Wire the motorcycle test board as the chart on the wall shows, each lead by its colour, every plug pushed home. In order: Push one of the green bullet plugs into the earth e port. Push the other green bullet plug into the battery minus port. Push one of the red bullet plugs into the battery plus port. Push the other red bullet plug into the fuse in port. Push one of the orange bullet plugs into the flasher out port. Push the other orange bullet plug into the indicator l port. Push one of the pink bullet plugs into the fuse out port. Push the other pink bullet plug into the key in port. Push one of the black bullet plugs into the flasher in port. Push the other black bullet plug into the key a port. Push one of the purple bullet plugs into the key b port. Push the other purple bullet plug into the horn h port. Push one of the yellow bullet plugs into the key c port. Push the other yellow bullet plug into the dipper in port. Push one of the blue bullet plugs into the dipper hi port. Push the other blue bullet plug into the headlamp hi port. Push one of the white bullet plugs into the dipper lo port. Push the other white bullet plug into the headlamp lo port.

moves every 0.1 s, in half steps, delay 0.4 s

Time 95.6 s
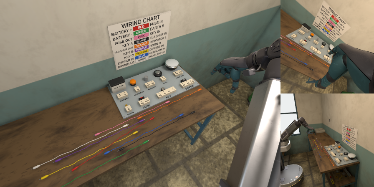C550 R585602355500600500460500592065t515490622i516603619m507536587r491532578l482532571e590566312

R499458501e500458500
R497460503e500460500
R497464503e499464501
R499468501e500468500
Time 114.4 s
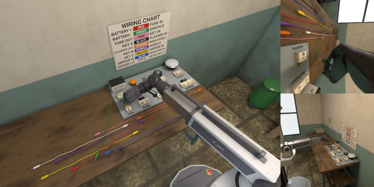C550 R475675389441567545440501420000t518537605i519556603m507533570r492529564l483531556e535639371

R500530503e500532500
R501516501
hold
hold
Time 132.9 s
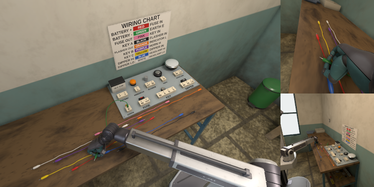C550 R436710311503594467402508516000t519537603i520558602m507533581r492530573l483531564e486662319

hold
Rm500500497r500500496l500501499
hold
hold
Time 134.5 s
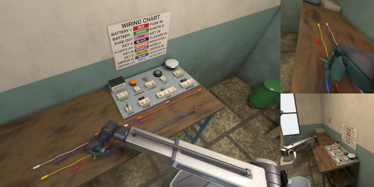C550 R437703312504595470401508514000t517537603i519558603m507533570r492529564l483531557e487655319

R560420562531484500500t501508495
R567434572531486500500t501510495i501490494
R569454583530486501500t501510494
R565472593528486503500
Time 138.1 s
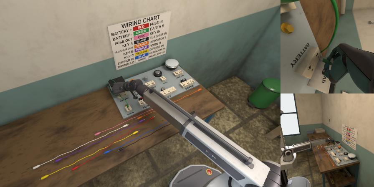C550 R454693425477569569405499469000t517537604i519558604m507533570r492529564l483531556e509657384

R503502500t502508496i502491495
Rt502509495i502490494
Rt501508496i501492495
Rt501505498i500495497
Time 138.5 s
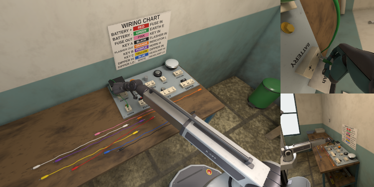C550 R454694425477569569405499469000t517537604i519558604m507533570r492529564l483531556e509657384

Rt501504498
R503498500
R506496497i501495497
R506498497
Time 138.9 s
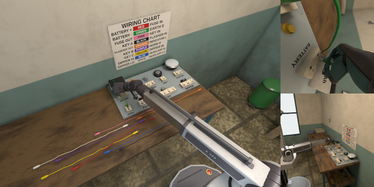C550 R455694425477569569405499469000t517537604i519557603m507533570r492529564l483531556e509657384

R503502497
R501504499
R503504500503500500500
R504502499511500503500
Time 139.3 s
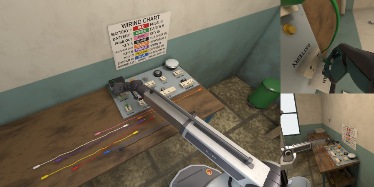C550 R455693424477569569405499469000t517537604i519558604m507533570r492529564l483531556e509657384

R503500494521500507500
R504498493528500508500i501494497
R503498492531500511500t501506497i501493496
R503498492531500511500t502507496
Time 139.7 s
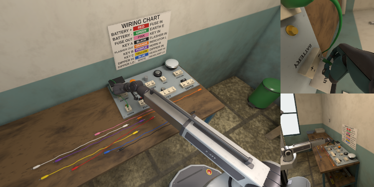C550 R455694424477567570405500469000t517537604i519558604m507533570r492529564l483531556e510658383

R504500493530500510500t502508496i502491495
R504500493525500508500t502509495
R503502494521500507500t502510495i502490494
R503502497513500504500
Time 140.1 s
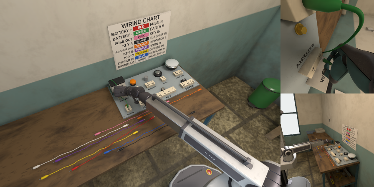C550 R456693423473550582405500469000t517537604i519558604m507533570r492529564l483531556e512663376

hold
R501500501503500500500t502510494
hold
hold
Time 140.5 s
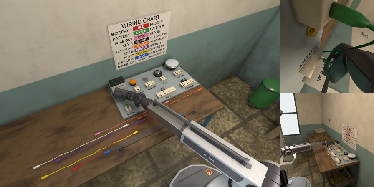C550 R456692421471534590405500469000t517537604i519557603m507533570r492529564l483531556e515670370

Rt502512494i503489493
R500502500t502513493i503488492
Rt502513492
R500504500
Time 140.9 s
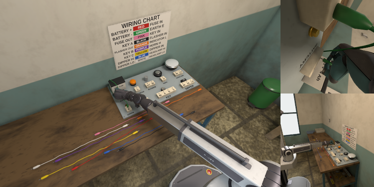C550 R456692421471532590405500469000t518537604i519558603m507533570r492529564l483531556e515671369

R501506501
R501508501
R501510501
R500510500
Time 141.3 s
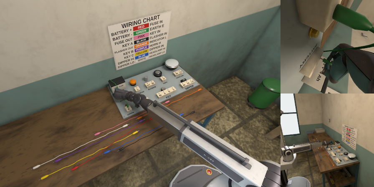C550 R456692421471532590405500469000t517537604i519557603m507533570r492529564l483531556e515671369

R500506503
hold
hold
hold
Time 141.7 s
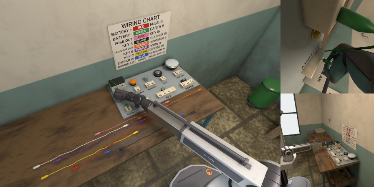C550 R456693421471532590405500469000t517537603i519557603m507533570r492529564l483531556e515672369

Rt504519487i505482486m500500501l501500501
Rt505524482i506478481
hold
Rt505525481i506478480
R501508501
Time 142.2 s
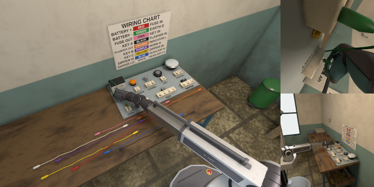C550 R456693421471532590405500469000t517538603i519557603m507533570r492529564l483531556e515672369

R501512501
R500514503
R500516506
R500518506
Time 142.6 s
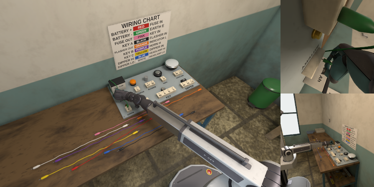C550 R456693421471532590405500469000t517538603i519557603m507533570r492529564l483531557e515672369

R501518504
R501516504
R500518506
R500518506
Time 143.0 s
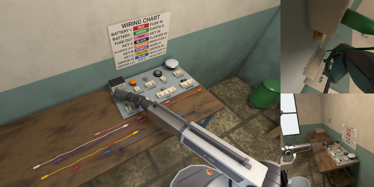C550 R456695421471532590405500469000t516538603i519557603m507533570r492529564l483531557e514673369

hold
R500516506
hold
hold
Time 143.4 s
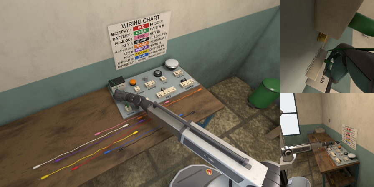C550 R456696421471532590405500469000t515539603i519557603m507533570r492529564l483531557e514674369

hold
R500508503t506521486i505480484m500500499
R500500500499498499500t506517489i504483488r500500498l500500499
R499498501490498496500t505513493i503487492m500499498
R500498503477498492500t504508496i502491495
R500496503469500489500t503506497i502492496
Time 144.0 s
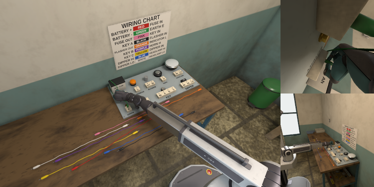C550 R456696421471532590405500469000t514539603i519557603m507533570r492529564l483531557e514674370

R501494504466502489500t502505497i501493496m500500501r499500500l501500501
R501494504479502493500t501504498i500495497m500501501
Rl501500502
Rt501504498m500501502l501500502
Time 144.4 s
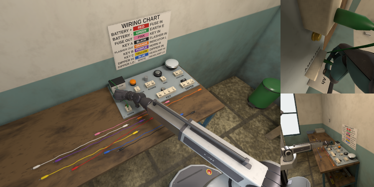C550 R456696421471544585405500468000t516538604i520558604m507532569r493529563l483531555e514670371

Rt500503498i501495497m500500503r500501501l501500503
Ri501497498
Rt500501499i500499499m500500499r500500499l500500501
Rt499500500i500501500l500500499
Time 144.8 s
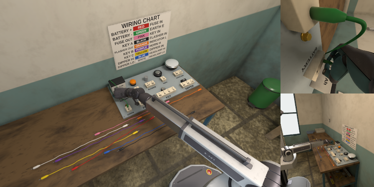C550 R456696421474555579405500469000t517537604i519558604m507533570r492529564l483531556e513664375

Rt500499500m500500498
hold
Rt500498500i500501500
Rt499496500i499503501
Rt500494500i499506501m500501505r500500503l500500503
Rt500497500i499504501m500502509r499501507l500500505
Ri500502500m500502509r499500505l500501510
R501498499m499502507r499502509l500501506
R506492489497500500500m499501503l501500506
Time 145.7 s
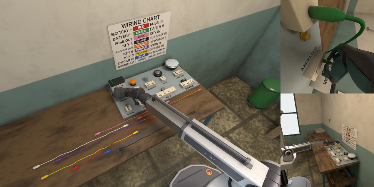C550 R456696421474555579405500469000t517534604i519561605m507532570r492529564l482531556e513664375

R508482477496500499500t501500500m500501503r500502506l501500505
R513460467493498499500m500501503l500501504
R514438463489500497500m500501503l500502504
R511428472487500496500m500501503l500501502
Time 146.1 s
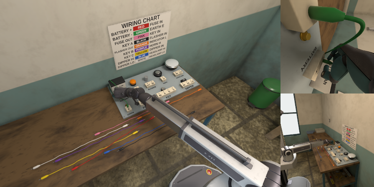C550 R456696421474555579405500469004t517531604i518565605m507534579r491530571l482531564e513664375

R506432486490500496500
R503458497494500497500m500501502
Rm500500502
hold
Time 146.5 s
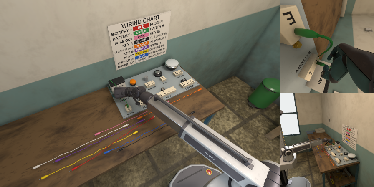C550 R458688414475560576405500469004t518531604i518565605m506536583r491532578l482532569e515656370

R501500501
R500500497497502500500m500500501
R491496475490510496500
R480494449482522493500
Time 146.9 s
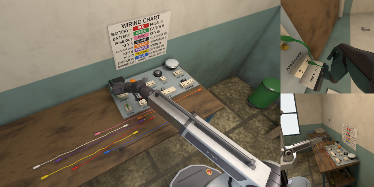C550 R459678412476564573405500469005t518531604i518565605m507536585r491532578l482532570e515646370

R472492427472532492500
R466490412465538490500
R464488405462540493500
R463490404460542494500
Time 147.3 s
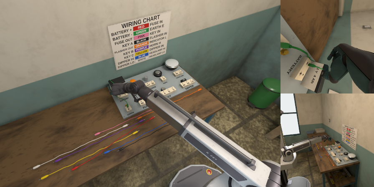C550 R458678408481568571404501473004t518531604i518565605m507536587r491532578l482532570e513645368

R463492401460542497500
R462494397460542500500
R462496391460542503500
R459498388463542506500
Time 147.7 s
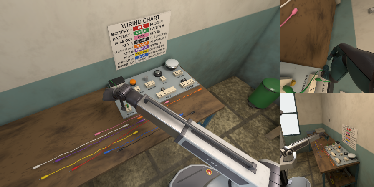C550 R451677388503584553400503501004t518531604i518565605m507536587r491532578l482532570e500637353

R459502388463540509500
R460506390465538510500
R460514390469536511500
R459520391473534513500
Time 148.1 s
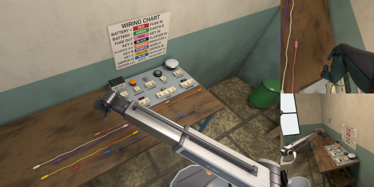C550 R443676365515596525405507530004t518531604i518565605m507536587r491532578l482532570e486631339

R460526393475530514500
R460530393475530514500
R463536395477530514500
R464544397479528516500
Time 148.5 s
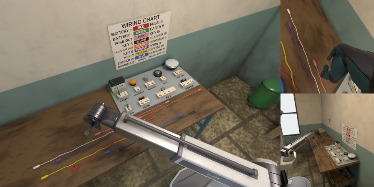C550 R434679339510599498416510554004t518531604i518565605m507536587r491532578l482532570e478630323

R466554407480526514500
R470564419482526516500
R479562445487520513500
R490552470492514509500
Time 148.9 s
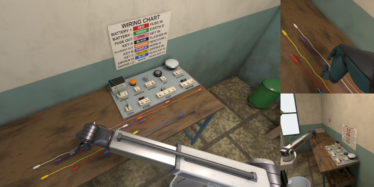C550 R424686315497598480429512569004t518531604i518565605m507536587r491532578l482532570e472637305

R496534487494508506500
R499516496
hold
R501500501
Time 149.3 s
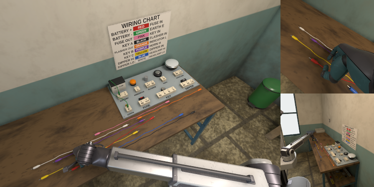C550 R418699300484595471440514579004t518531604i518565605m507536587r491532578l482532570e470649292

hold
hold
R480508492503508503500
R465518482504514504500
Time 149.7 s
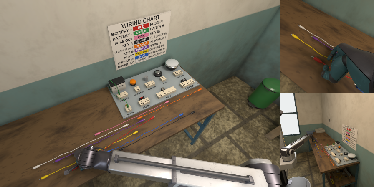C550 R417702298482594470442514580004t518531604i518565605m507536587r491532578l482532570e471654290

R463530480504514504500
R476534490504510504500
R489530494
R497518500501502501500
R501512501
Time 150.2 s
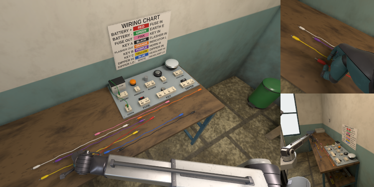C550 R412705296478594474447511584004t518531604i518565605m507536587r491532578l482532570e467656286

Rt500502499i500500501
Rt500505499i500497501
Rt500505500
hold
